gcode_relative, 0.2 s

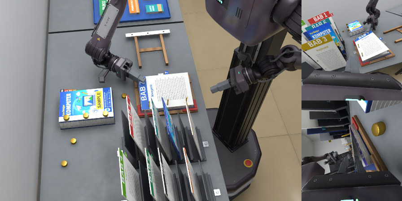R 329 -200 67, -38 91 -17, -13 -23 -96, 22. L 183 55 173, 75 -43 -51, -63 -69 -36, 0. Base. Camera 852 582 1252, -34 -47 -82, -81 58 0

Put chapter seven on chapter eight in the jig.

T1 G91 G1 X8.7 Y-20.0 Z4.4 A0.0 B0.0 C0.0 S21.6
